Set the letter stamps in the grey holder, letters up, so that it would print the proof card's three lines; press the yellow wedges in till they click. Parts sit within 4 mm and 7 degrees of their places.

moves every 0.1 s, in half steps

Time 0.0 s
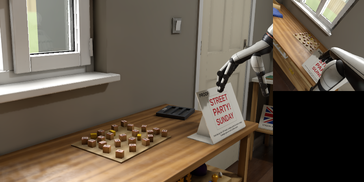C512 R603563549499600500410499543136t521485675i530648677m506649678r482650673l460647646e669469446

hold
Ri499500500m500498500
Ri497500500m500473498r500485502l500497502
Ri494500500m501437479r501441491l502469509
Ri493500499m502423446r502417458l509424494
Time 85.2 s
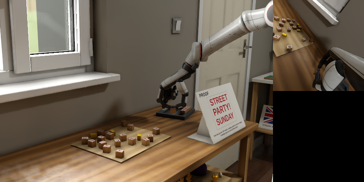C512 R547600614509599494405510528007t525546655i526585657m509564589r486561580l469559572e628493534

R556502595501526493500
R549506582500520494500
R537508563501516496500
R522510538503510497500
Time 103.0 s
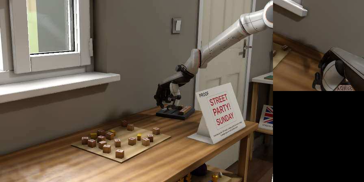C512 R536603619487598488435501576009t525545655i525588657m509562605r486557594l470556585e626493532

R466496443503514497500
R466496443500514497500
R469498443500516497500
R467498441500516497500
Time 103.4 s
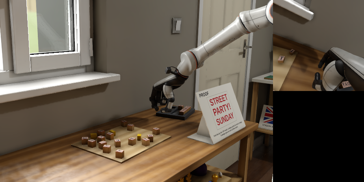C512 R529603606488599491445501583009t525545655i525588657m509562605r486557594l470556585e625490524

R469498443503516497500
R467498441503516497500
R460498429501518496500
R454498421501522496500
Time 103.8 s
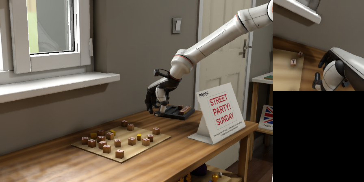C512 R521603593489599494456501590009t525545655i525588657m509562605r486557594l470556585e622490518

R448498412501526496500
R442498401503530494500
R438500394503530494500
R438500391501530493500
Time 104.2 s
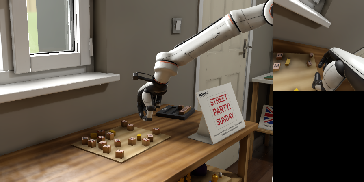C512 R508602572491600498477500597009t525545655i525588657m509562605r486557594l470556585e614492512

R438500391500530494500
R438500394500528494500
R439502395498526493500
R439502393498526493500
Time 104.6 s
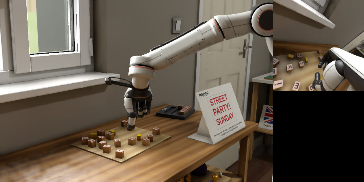C512 R495602549495600501499499600009t525545655i525588657m509562605r486557594l470556585e599500504

R438504391497526494500
R438504394497524494500
R445510404497520494500
R457516420497516497500
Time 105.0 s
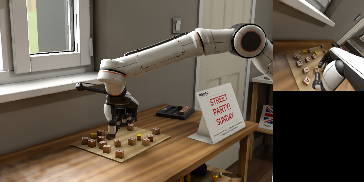C512 R481603526499600502517498598009t525545655i525588657m509562605r486557594l470556585e582516495

R470520447496512499500
R485520472496506499500
R495516490
hold
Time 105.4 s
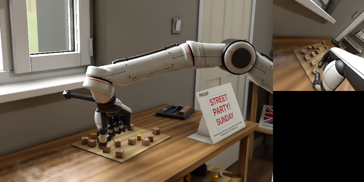C512 R477607519500600501523499597009t525545655i525588657m509562605r486557594l470556585e576526492

hold
hold
hold
hold
R503498503
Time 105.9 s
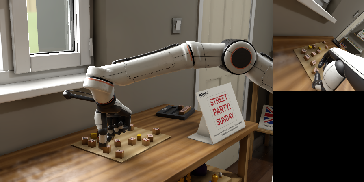C512 R477607518500600500523500597009t525545655i525588657m509562605r486557594l470556585e576526492

R504498504
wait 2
R501498501
hold
R501502501
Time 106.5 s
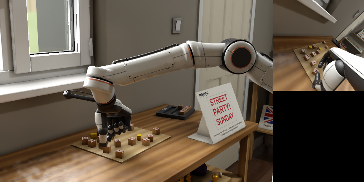C512 R477607519500600500523500597009t525545655i525588657m509562605r486557594l470556585e576525492

R500510506499502501500
R500516506
R502516504499502501500
R501510501
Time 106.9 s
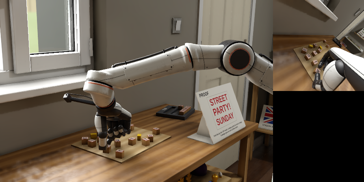C512 R477611520499600499524501597009t525545655i525588657m509562605r486557594l470556585e575526493

hold
hold
Rt500503500i501496500
Rt500505500i501494500
hold
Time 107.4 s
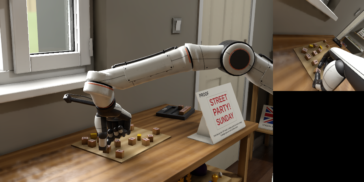C512 R477611520499600499524501597006t525546655i525587657m509562605r486557594l470556585e575527493

Rt500503500i501494500
Rt500500499i500497498
Rt501505497i501493496m500500497r500501496l500500497
Rt501510495i501490494m500500495r500500496l501500496
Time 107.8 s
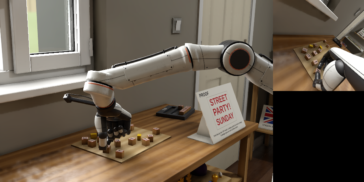C512 R477611520499600499524501597004t525547655i526582657m509562604r486557593l470556584e575527493

Rt501512494i502490494r500500496
R503496500t501514494i502488494m500500495r500500496l501501496
R503490500m500500496r499500496
R501482501m500500496r499500496l501501497
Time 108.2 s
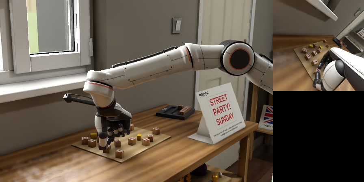C512 R477611519499600499524501597003t524548655i525582657m509562597r486557587l470556579e576526493

R501484501m500500496r500501496l500501497
Rm500500496r500501496l500501497
Rm500500496r500501496l500501497
Rm500501496r500501497l500501497
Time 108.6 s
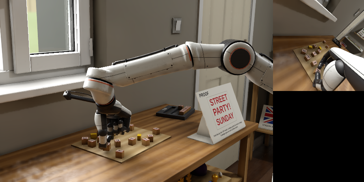C512 R476609520499600499524501597003t524548655i525582657m509562592r486558583l470558575e576526493

R504498501500498500500
R511496503500494500500m500502498r499502498l500501498
R520494505500488500500
R533492506500480500500
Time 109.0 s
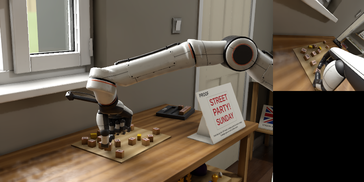C512 R478609520500600499521501598004t524548655i525582657m509564589r486559580l469559573e578522493

R544494506500470500500
R554494507500460500500r500502499
R560496510500454500500
R562496510500454500500
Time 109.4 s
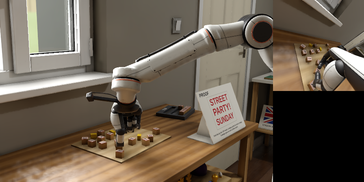C512 R489608522500600500491500600004t524548655i525582657m509564589r486561579l469559572e593505495

R561498508500456500500
R554504507500464500500
R541508506500474500500
R526510505500486500500
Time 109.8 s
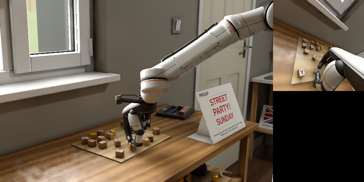C512 R500610523500600500463500593004t524548655i525583657m509564589r486561579l469559572e607495497

R510506504
R501504501
hold
hold
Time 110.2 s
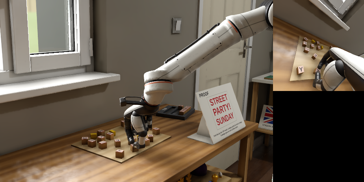C512 R501611524500600500462500593004t524548655i525583657m509564589r486561579l469559572e607494497

Rt502511495i502491496
Rt501504498i501496498
Rt500499500i500501500
Rt500498500
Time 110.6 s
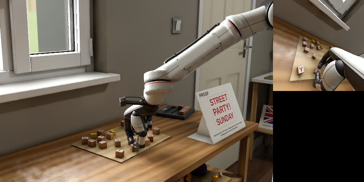C512 R501611524500600500462500593005t525548655i526583657m509564589r486561579l469559572e607494497

Rt499497500i499502500
Rt500497500i500503500
Rt500499500i500504500m500499505r500499502l500499502
Rt500501500m500499508r500497509l501497508
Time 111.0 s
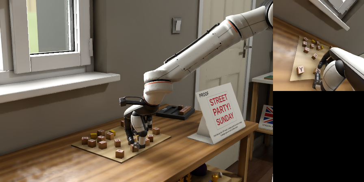C512 R501611524500600500462500593009t524545655i525585657m509564589r486561579l469559572e607494497

Rm500499508r500498506l500499506
R503492500500502500500m499500508r500496506l501499503
R503486500500508500500m499499507r500497505l501498504
R503486500501520501500m500498505
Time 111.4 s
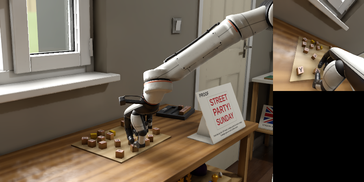C512 R501610523500600500465500594008t524546655i525588657m509562601r486556589l469556579e607494497

R503490500500534500500t500498499i499501499m500500503r500500503l501499505
R503492500501548499500t500497499i499503499m500500502r500501502
R500490500501558499500t500497500r500501502
R501492499500562500500m500500501r500501502
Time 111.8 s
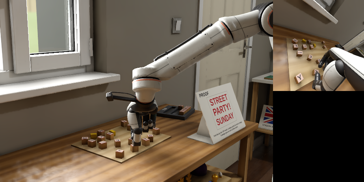C512 R501608523500600500498500600011t524543654i525590656m509562605r486557593l470555584e600499495

R501492499500560500500m500500501
R501492499501562499500
R500492500500562497500
R500492500499562499500
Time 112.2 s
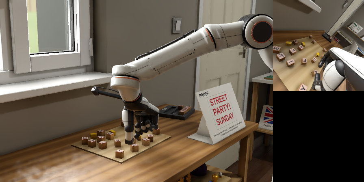C512 R501606523500600501544500590013t524542655i525591656m509562605r486557594l470555584e589509495

R501492499500562500500
R501498496500560500500
R501504496499560499500
R500506497499552499500
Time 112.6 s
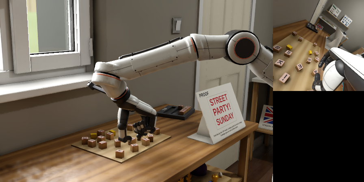C512 R501605522500600501579500561013t524543655i525591656m509562605r486557594l470555584e579521497

R500506500499542499500
R501508501499526501500
R501508501499514501500
R503504500
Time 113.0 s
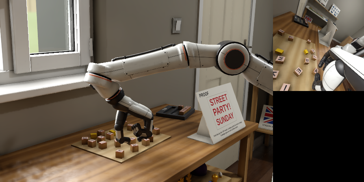C512 R500607521500600501591500542013t524543655i524591656m509562605r486557594l470555584e575528500

hold
hold
hold
R506506506500496500500
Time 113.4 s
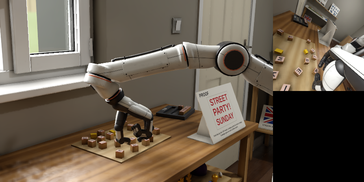C512 R500608521500600500591500542013t524543655i525591656m509562605r486557594l470555584e574528500

R506516508499492501500
R504516504499494501500
R503510503
R503504500
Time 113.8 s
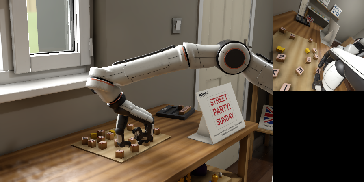C512 R501611522500600500589500545013t524543655i525591656m509562605r486557594l470555584e575527500

hold
hold
R501498501t500503499i500498500
Rt500506499i500495500
Rt500505500
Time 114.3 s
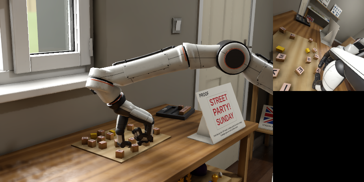C512 R501611522499600500589501545009t524545654i525589656m509561605r486557594l470555584e575527500

Ri501495500
Rt500497500i500499500
Rt501501498i501496498m500500498r500500499l500501499
Rt501506496i501493496m500500495r500500496l501501497
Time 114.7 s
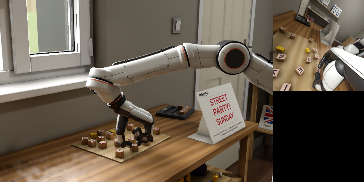C512 R501611522499600500589501545007t524546654i525586656m509561605r486557594l470555584e575527500

Rt501508497i501492496l501501496
R503496500t500509497i501491496m500500495r500500496
R503488500m500500495r500500496l500501497
R501478501t501510496i502490496r500500496l500501497
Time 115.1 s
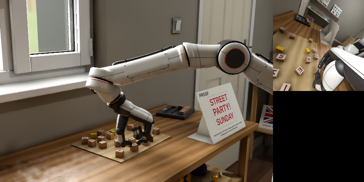C512 R501610522499600500589501545006t524546654i525585656m509562598r486557588l470557580e575527500

R503464503t501511496m500500496r500501496l500501497
R504458501t501512495i502489495m500500496r500501496l500501497
R503468500
Rt502513495i502488495m500501496r499501496l500501497
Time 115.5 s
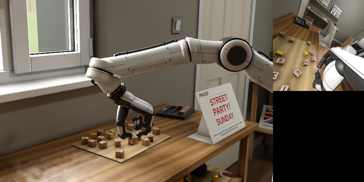C512 R501603522499600500589501545006t524546655i525585656m509562593r486558584l469558576e576525500

hold
Rm500501497r499501497l500501497
R503498503500498500500
R509490514500494500500t501513494i502488494m500501499r500502499
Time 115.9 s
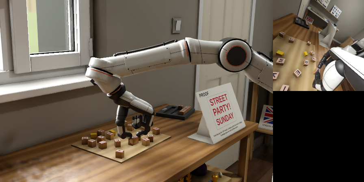C512 R501603522499600500589501545006t525546655i526585657m509563589r486559580l469559573e576525500

R515484528499488501500
R524482550499480501500
R533486573499472501500
R543490594500462503500
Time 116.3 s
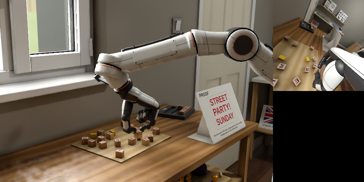C512 R505601533499600499581502558007t525546655i525585657m509564589r486560580l469559572e583515503

R551492609500454503500
R553494616499448501500
R554496617499446501500
R553496616500444503500
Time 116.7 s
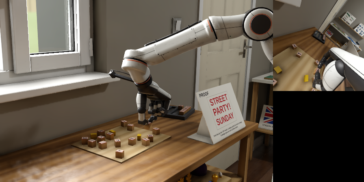C512 R516600557498600496554505584007t525547655i525585657m509564589r486560580l469559572e599500509

R551496615499444504500
R552496613497444503500
R551496615499442501500
R551496618500440503500
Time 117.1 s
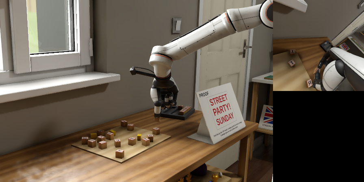C512 R527600582499600492512509599007t525547655i525585657m509564589r486560580l469559572e615492515

R550496613500442503500
R548496606500448503500
R542496592500454503500
R536496584500458503500
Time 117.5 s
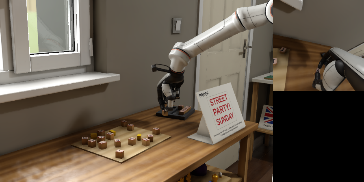C512 R537600604502599489472511595007t525547655i525585657m509564589r486560580l469559572e623490522

R535496580501462501500
R533498576501466501500
R532496571499466501500
R533498573499466501500
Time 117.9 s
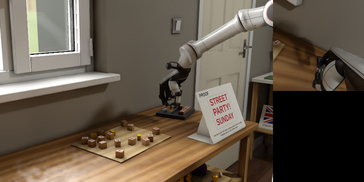C512 R544600621505599489447512584007t525547655i525585657m509564589r486560580l469559572e625493530

R532498577499466501500
R532498577499466501500
R535498583500464500500
R541500594499462499500
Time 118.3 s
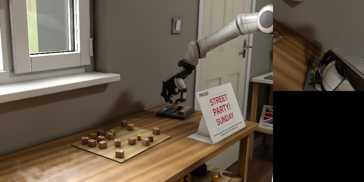C512 R551600638509599490426513566007t525547655i525585657m509564589r486560580l469559572e625499543

R541504591497464500500
R535508577499470501500
R523510552499478501500
R513512529500488500500
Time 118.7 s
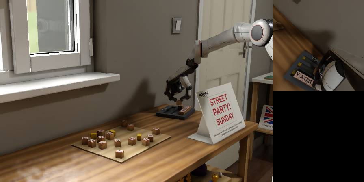C512 R558601655512599491413515547007t525546655i525585657m509564589r486560580l469559572e624511558

R507510513
R501502501501500501500
R500498497
hold
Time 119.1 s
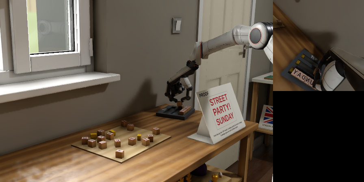C512 R559603657512599492412514545007t525546655i525585657m509564589r486560580l469559572e624513560

hold
hold
hold
R498496496
hold
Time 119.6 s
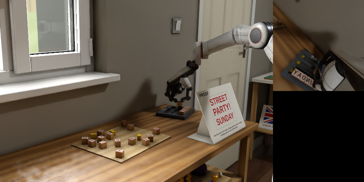C512 R559603656511599492412514545007t525546655i525585657m509564589r486560580l469559572e624513560

hold
R503500497
R504510496
R504518496497500500500
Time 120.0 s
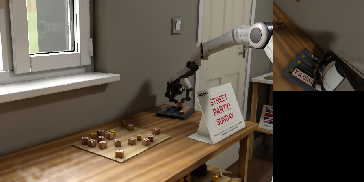C512 R559605656511599491412514545007t525546655i525585657m509564589r486560580l469559572e624512559

R503520497
R501512501
R499506501
R496504502501500501500
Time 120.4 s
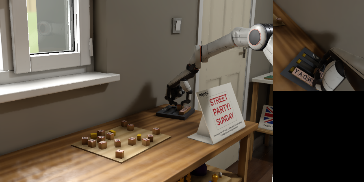C512 R559608656511599490412515545007t525546655i525585657m509564589r486560580l469559572e624514561

R499504499504500507500
R506502497506500514500
R510502498507500515500
R511502500507502513500
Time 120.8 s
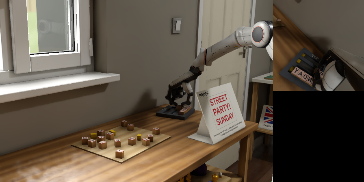C512 R559609657503600495411505545007t525547655i525585657m509564589r486560580l469559572e626512559

hold
R504500498500500503500
hold
R501498499
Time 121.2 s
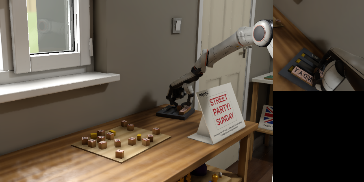C512 R559609657500600496411502546007t525547655i525585657m509564589r486560580l469559572e628511559

Rt500510496i501491496
Rt500503499i500497499
Rt500499500i500501500
Rt500498500i500502500
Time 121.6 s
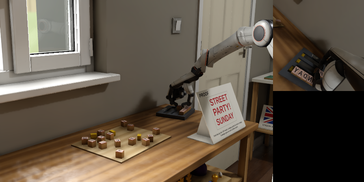C512 R559609657500600495411502546007t525546655i525586657m509564589r486560580l469559572e627511559

Rt500497500i500503500
Rt500499500m500499505r500499502l501498503
R500496497m500499508r500499505l500498505
R500486494m500499508r500496507l501496505
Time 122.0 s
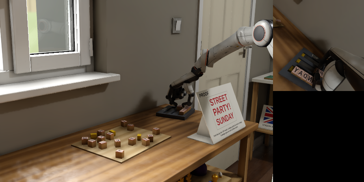C512 R559609657500600495411503546010t525545655i525588657m509562595r486559584l469557576e628511559

R497474489m500500509r500498509l501498506
R488470466503504500500m500500508l501500505
R477474440503508500500t500498499i500502499m500500503r500501505l501500505
R467480413501510499500m500500503r500500503
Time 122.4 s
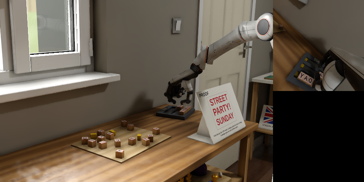C512 R557604650500600496413502549010t525544655i525589657m509562603r486557591l470556582e628505552

R462486395501512499500l500500502
R457494388501514499500r500500501l500500502
R457496385501514501500
R456498387500514500500
